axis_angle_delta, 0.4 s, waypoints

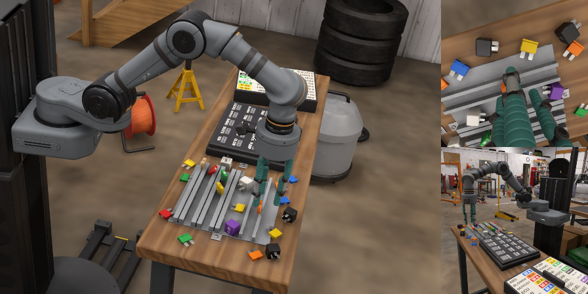R 609 -177 71, 0 -1 -100, 29 -96 1, 45. Base. Camera 499 -1274 927, -1 83 -55, 99 8 11

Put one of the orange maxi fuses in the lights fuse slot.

position: 0.5 1.1 -0.6; rotation: 0.03 0.01 1.00 3.5
base: 0.0 0.0 0.0
